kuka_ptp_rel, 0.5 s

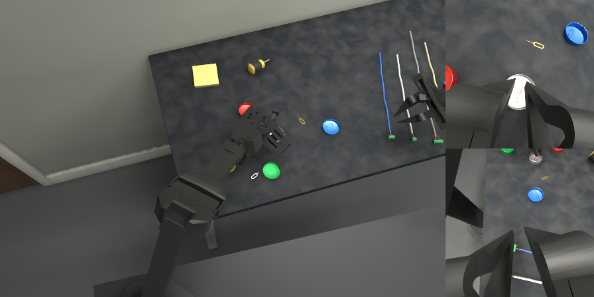R joints 17 8 114 43 52 67, 410 -251 919, 5 57 -82, 96 19 19, 16. L joints 40 39 83 25 28 140, 485 53 826, 26 -49 -83, -88 -48 1, 14. Camera 56 298 1804, 38 -8 -92, -22 -98 -1

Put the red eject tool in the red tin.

L: PTP_REL {A1 0.00, A2 0.71, A3 -0.13, A4 -0.02, A5 -0.38, A6 0.00}
